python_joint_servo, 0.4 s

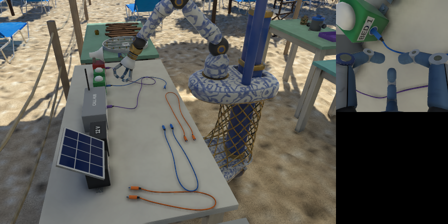R joints 5 37 -16 108 72 20 93, 614 -125 80, 51 4 -86, -86 -10 -51, 27, tips 0 -23 133, 18 11 132, -19 10 133. Torso joints 523. Base. Camera 656 1270 735, -20 -82 -54, -97 23 1
arm.servo_j([0.089, 0.640, -0.276, 1.884, 1.256, 0.354, 1.619])
arm.gripper.move(0.027)
arm.move_thumb(0.000, -0.023, 0.133)
arm.move_index(0.018, 0.011, 0.132)
arm.move_middle(-0.019, 0.010, 0.133)
torso.move(0.523)
base.move(0.000, 0.000, 0.000)

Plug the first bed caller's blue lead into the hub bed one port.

arm.servo_j([0.275, 0.498, -0.277, 2.073, 0.979, 0.648, 1.125])
arm.gripper.move(0.026)
arm.move_thumb(0.000, -0.021, 0.133)
arm.move_index(0.018, 0.010, 0.132)
arm.move_middle(-0.018, 0.010, 0.133)
